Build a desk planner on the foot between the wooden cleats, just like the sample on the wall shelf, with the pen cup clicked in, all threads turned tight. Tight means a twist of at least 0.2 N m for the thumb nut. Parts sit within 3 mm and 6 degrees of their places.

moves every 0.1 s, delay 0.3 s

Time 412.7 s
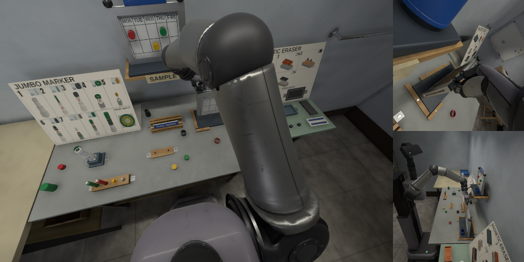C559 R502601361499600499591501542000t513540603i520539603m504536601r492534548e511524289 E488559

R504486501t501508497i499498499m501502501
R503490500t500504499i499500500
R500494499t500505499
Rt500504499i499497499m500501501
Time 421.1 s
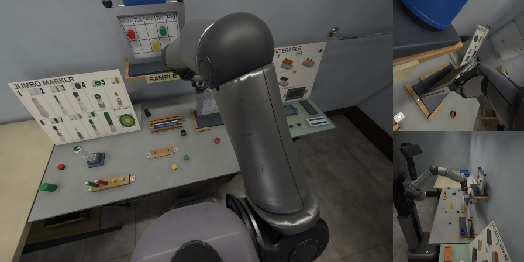C559 R502601361499600500591501542000t511540603i519537603m503538601r492534549e511524289 E488559

R504489501t502511496i498498499m502499501r500501499
R504486501t501509497m500500501
R504486501t501508497i499497499
R503490500t500504499i499498499m500502501
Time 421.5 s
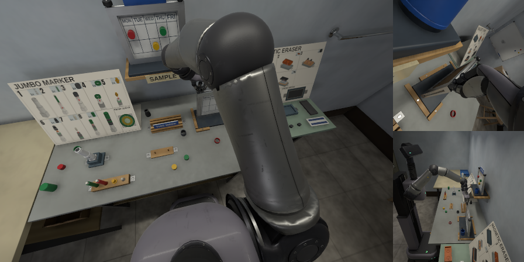C559 R502601361500600499591501542000t513539603i520538604m505539602r492536547e511524289 E488559

Rr500500501
R499496499t501504498m501500500
Rt500503498
hold
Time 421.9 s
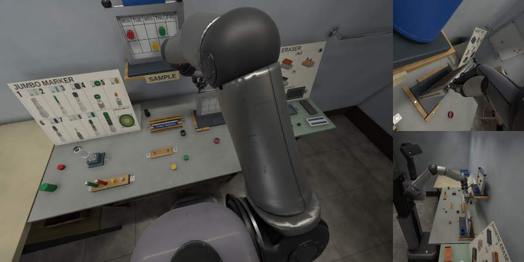C559 R502597361500600500591500542000t513541603i520540605m504540603r492536547e511523288 E488559

Rt500499500i499499499m500502501
Rt499499500i500499500r500499501
Rt498496501i501502501m500505502r500499502
Rt498486502i502510502m500514503r500499504
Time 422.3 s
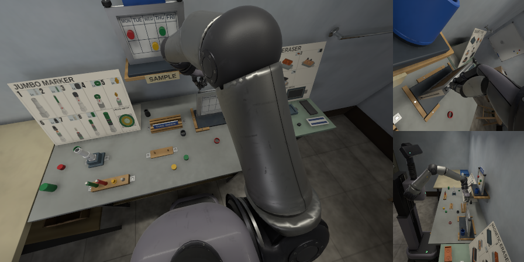C559 R502596361500600500591500542000t513540603i521541605m505540603r492536548e512523288 E488559

Rt498476501i500521501m500522503r500499505
Rt499476500i500521500m500518501r500499505
Rt500485500i500515499m500513500r500499504
Ri499508499
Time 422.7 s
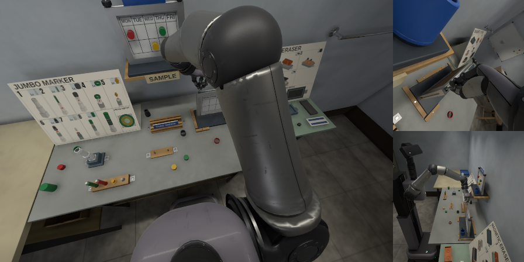C559 R502596361500600500591500542010t512528604i522550608m505553606r492535552e512523288 E488559

Ri499503499m500503500
Rt501500501i498500499
Rt501500500
hold
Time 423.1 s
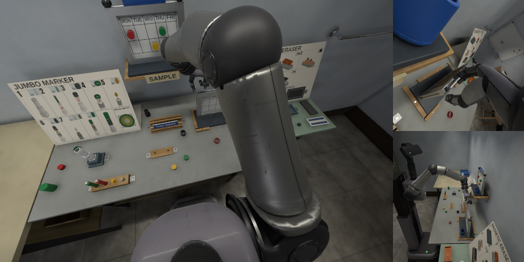C559 R503596361500600500591500542039t512514604i521565606m505565606r492534556e512523288 E488559

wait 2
R500500499
R500501499
R500504499
R499506499e501502504
R499508499
R499509499
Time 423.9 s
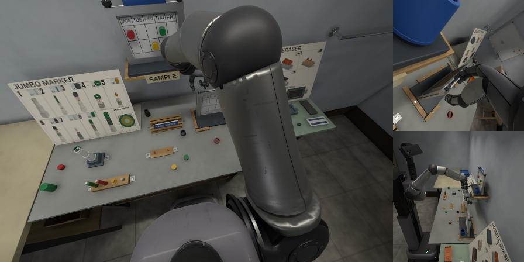C559 R503596361500600500591500542039t513514604i520565605m505565606r492534556e512523288 E488559

R500509499
R500507499
R500504499
hold
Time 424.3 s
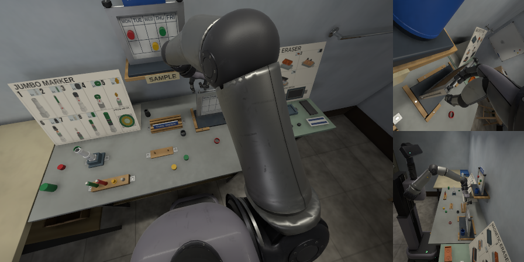C559 R502599361500600500591500542039t513514604i520565605m505565606r492534556e512524289 E488559

hold
hold
Rt500504500i500495500m500495500
Rt500505500
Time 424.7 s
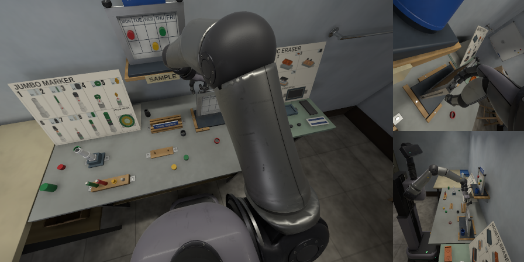C559 R503601361500600500591500542039t513514604i520565605m505565606r492534556e511524289 E488559

Ri500495500m500494500
Rt500504500i500494500m500494500
Rt500504500i500494500m500494500
Ri500494500m500494500
Rt500504500i500494500m500494500
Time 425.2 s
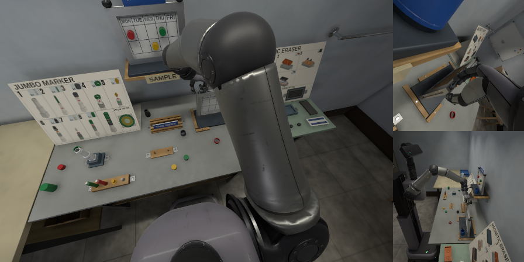C559 R503601361500600500591500542029t513518604i520559605m505559606r492534556e511524289 E488559

Rt500504500i500494500m500494500
Rt500504500i500494500m500494500
Rt500504500i500494500m500494500
Rt500505500i500494500m500494500
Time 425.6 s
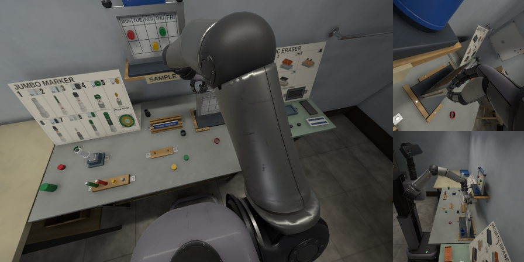C559 R503601361500600500591500542019t513522604i520553606m505553606r492534556e511524289 E488559

Rt500505500i500494499m500495499
Rt500505500i500496499
Rt500505500
Rt500505500
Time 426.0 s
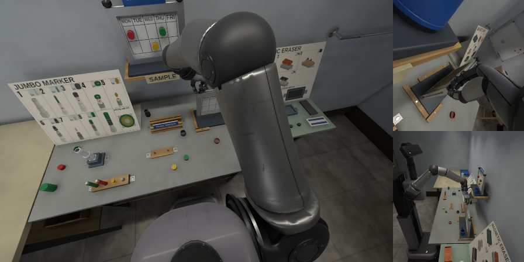C559 R503601361500600500591500542005t513527604i520545606m505544606r492534556e511524289 E488559

Rt500505500
hold
Rt500505498i499496499m500498499r500500499
Rt501509496i498494498m500496498r500500497
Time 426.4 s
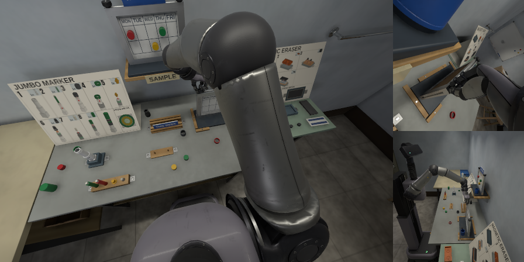C559 R503601361500600500591500542000t513532605i520543606m505542605r492534556e511524289 E488559

Rt501511495i498493497m500495497
Rt501508496i499497498m500497498
R501499500500496500500t500505498i500501500m500501500r500500499
R501499500500488500500t500496500i501509502m501509502r500500501
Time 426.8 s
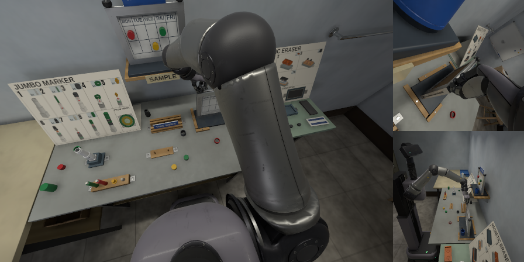C559 R502601361500600500591500542000t513536604i519539604m505539603r492534553e512524289 E488559

R501499500501480500500t499486501i501518502m500514501r500500502
R501499500501476500500t499483501i501520501m501517501r500500503
R500499499500474500500t500486501i500516500m500518501
R499499499500474500500i500508500m500510501e516488493
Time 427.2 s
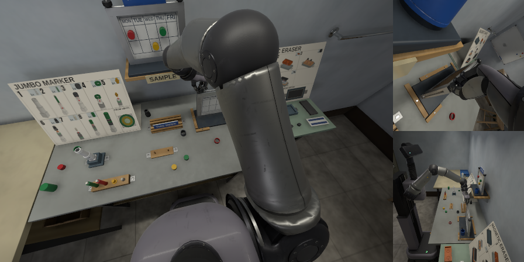C559 R503601361500600500586500551002t513531604i520546605m506546604r492534554e513523288 E488559

R499499499500474500500t500508500i500495500m499496501
R500499499500474500500i500495500m500496500
R500499499500479500500t500508500i500494500m500495500
R499499499500487500500t500506500i500494500m500495500
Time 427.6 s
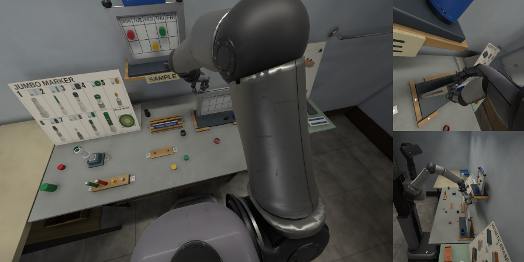C559 R502601361500600500567500574028t513520605i520560606m505560605r492534556e517518286 E488559

R499499499t500505500
Rt500505500i500494500m500495500
Rt500505500i500494500m500494500
Rt500505500i500494500m500494500
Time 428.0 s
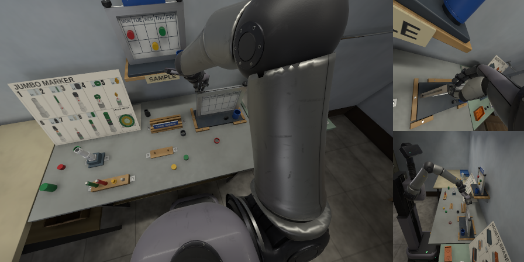C559 R502601361500600500552500585010t513530605i520552606m505553606r492534556e520516285 E488559

Rt500505500i499493500m500494500
Rt500501499m500494499
R500500500500502500500t501508497i499496498m500497498
R500500500500516500500t502520491i498492496m499493495r500500498
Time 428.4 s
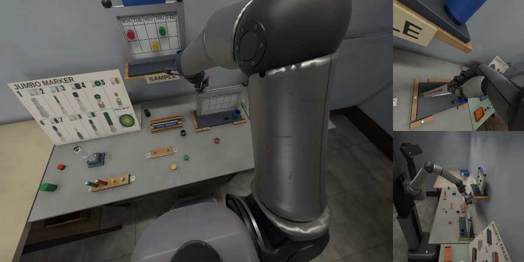C559 R502601361500600500552500585000t513533605i521546606m505547606r492534556e520516285 E488559

R500500500500533500500t504529485i497488494m499489493e481513508
R500499500500545500500t504530483i497489494m499489493r500500497
R501499502500548500500t504528484
R502499502500535499500i497494497m500493496r500500498
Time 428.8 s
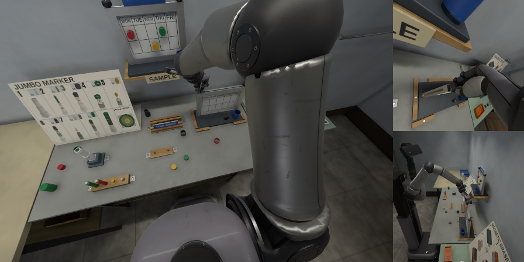C559 R502601361500600499559501580000t513536604i519540604m505541603r492534555e519517285 E488559

R503499501500520499500i499493496r500500498
Rr500500498
Rr500500498
Rm502494497r500500498
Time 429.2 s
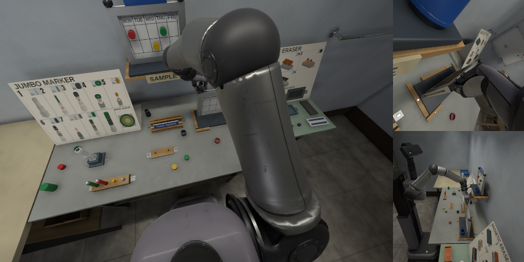C559 R502601361500600499590500544000t510539603i517537603m503539602r492534552e512524289 E488559

Rr500501498
R505497498t506521490i501495498m502496498r500501498
R506495498t506516493i502498499m502498499
R506492499t505513495i502499500m502499500r500501499
R505488500t503510496i501500500m501500500r500501499
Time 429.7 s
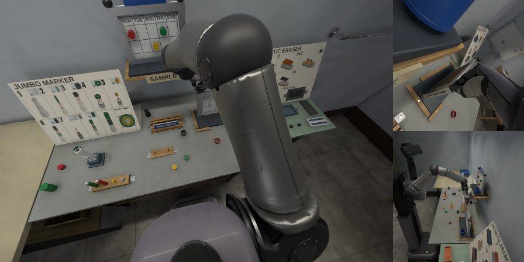C559 R502601361500600500591500542000t509539603i516537602m502540602r492534549e511525289 E488559

R504486501t502509496i500501500
R504487501t502508497m500501501r500501499
R502492500t502504498i500501500m500501501r500501500
Rt502505498
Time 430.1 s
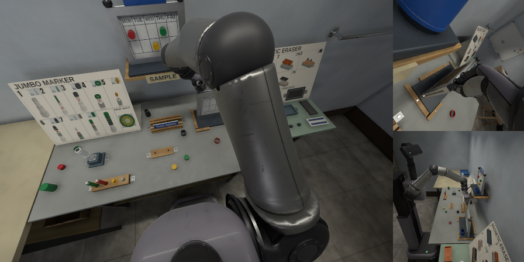C559 R502599361500600499591500542000t512540603i519539603m504540602r492536547e512523289 E488559

R499497499t502504498
Rt501504499
hold
Rt501500500i500502501m501502501
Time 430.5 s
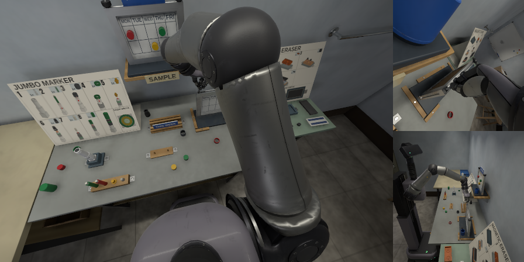C559 R502597361500600500591500541000t512541603i519540604m504542603r492536547e512523288 E488559

Rt500499500i501502502m500502502r500499501
Rt500492501i502508502m500507502r500499503
Rt500481502i503516502m500516503r500499504
Rt500475501i502522501m500521502r500499505
Rt500478500i500516500m500517501r500499505
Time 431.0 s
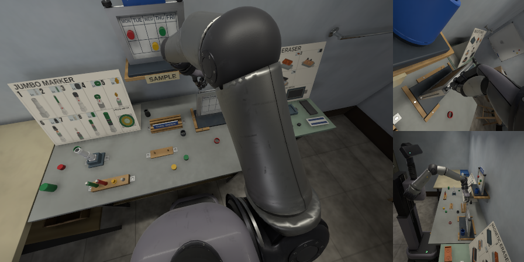C559 R503596361500600500591500541000t512541603i520542605m504543604r492536548e512523288 E488559

Ri499510499r500499504
Rt500494500m500503500
hold
Rt501500500i499500499m501499499
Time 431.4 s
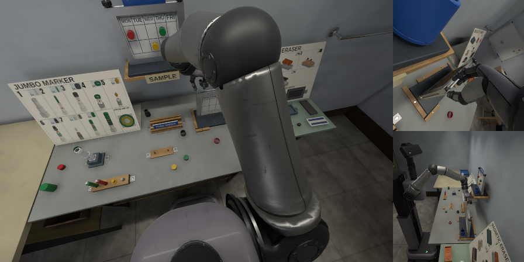C559 R503597361500600500591500541034t512517604i521562606m504564606r492534554e512523288 E488559

Rt501501500i499500500
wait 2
R499500499
R499501499
R499503499
R500505499
R500508499
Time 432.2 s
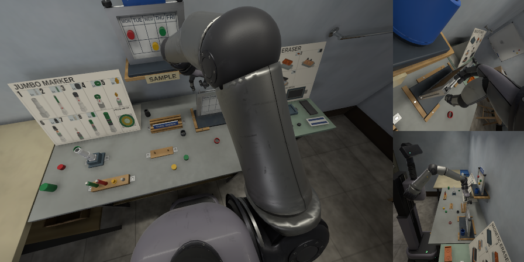C559 R502597361500600500591500541038t513514604i520565605m505564605r492534555e512523288 E488559

R500510499
R500509499
R500507499
R500504499
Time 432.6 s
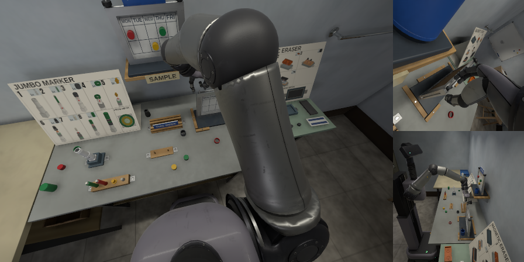C559 R502599361500600500591500541038t513514604i520565605m505564605r492534555e511524289 E488559

Re503501502
hold
hold
hold
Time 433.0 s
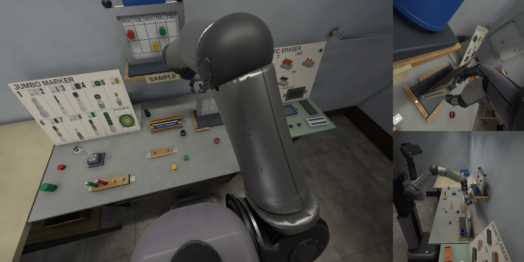C559 R503601361500600500591500541038t513514604i520565605m505564605r492534555e511524289 E488559

hold
Rt500504500i500495500m500495500
hold
Rt500504500i500494500m500495500
Rt500504500i500494500m500495500
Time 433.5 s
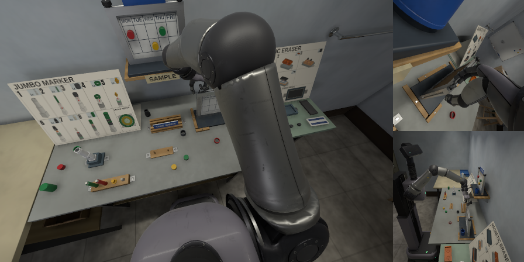C559 R503601361500600500591500541038t513514604i520565605m505564605r492534555e511524290 E488559

Ri500494500m500495500
Rt500503500i500494500m500495500
Rt500503500i500494500m500495500
Rt500504500i500494500m500495500
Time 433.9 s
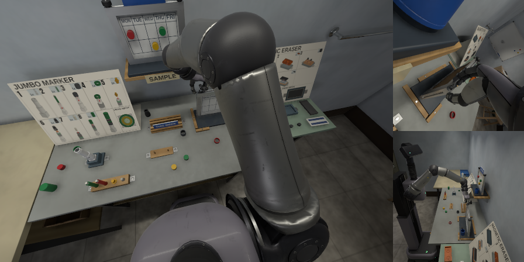C559 R503601361500600500591500541026t513519604i520557606m505557605r492534555e511524290 E488559

Ri500494500m500495500
Rt500504500i500494500m500495500
Rt499504500i500494500m500495500
Rt499504500i500494499m500495500
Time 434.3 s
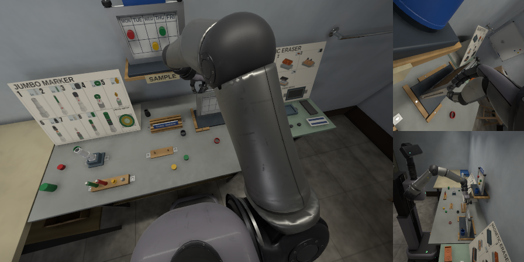C559 R503601361500600500591500541016t513523604i520550606m505551605r492534555e511524290 E488559

Rt500504500m500495500
Rt500504500m500496500
Rt500505500
R499499499t500505500i499499500
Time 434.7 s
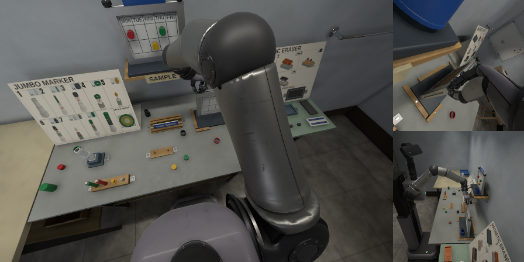C559 R503601361500600500591500541005t512527604i521543606m505545605r492534555e511524290 E488559

Rt500505500
Rt500505500
Rt500503499i499497499m500497499
Rt501509496i498494497m499494497r500500498
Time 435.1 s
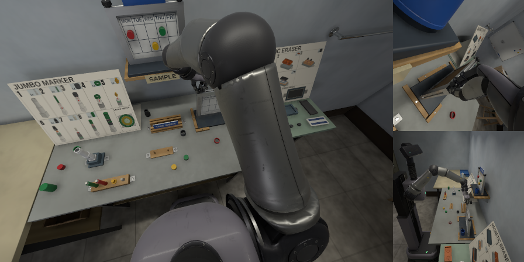C559 R503601361500600500591500541000t513532604i520543606m505543606r492534555e511524290 E488559

Rt502515493i497491496m499492495
Rt502515493m499493496r500500498
R501499499501499500500t502513494r500500498
R502499500501492500500t501505497i501501500m500503500r500500499
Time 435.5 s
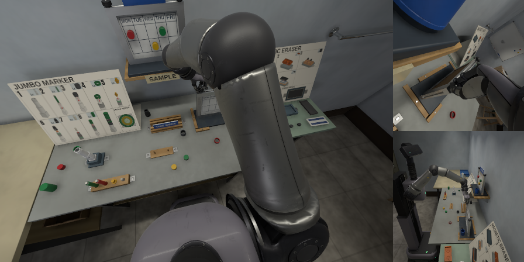C559 R502601361500600500591500541000t512535604i519540605m505539604r492534554e511524290 E488559

R502498499500484500500t501492501i501509501m501513502r500500501
R501498499500478500500t500483502i502518502m501518503r500500503
R501498500500475500500t499481501i501519501m500521502
R501499499500474500500t499487501i500518500m500516501
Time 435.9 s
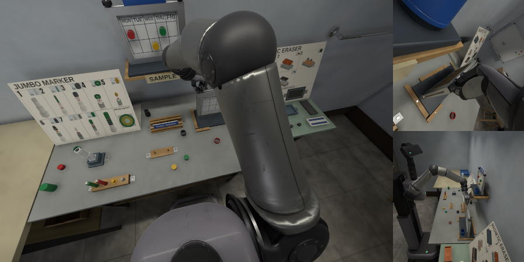C559 R502601361500600500588500548000t514535603i519540604m505541603r492534553e512523289 E488559

R500499499500473500500t500507500i500498500m500496500
R499499499501474500500t500509500i500496500m500495500e518488494
R499499499501475500500t500509500i500495500m500494500
R500499499500482500500t500506500i500495500m500494500
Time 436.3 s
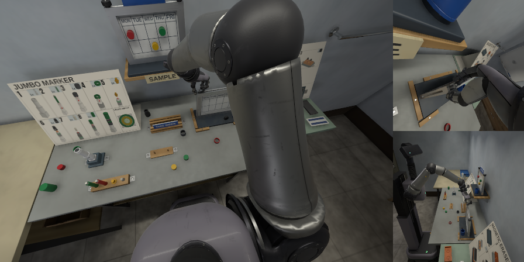C559 R503601361500600500570500571028t512519605i520560605m505560606r492534555e516519286 E488559

Rt500505500
R499499499t500505500i500495500m500494500
Rt500505500i500494500m500494500
Rt500505500i500494500m500494500
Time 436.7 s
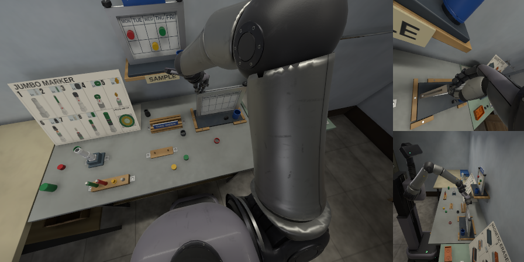C559 R502601361500600500553500585011t513529605i520553605m505552606r492534555e520517285 E488559

Rt500505500i500494500m500494500
Rt500490499i500508499m500510499
Rt500479498i500517500m500519499
Rt500478498i500516500m499522498
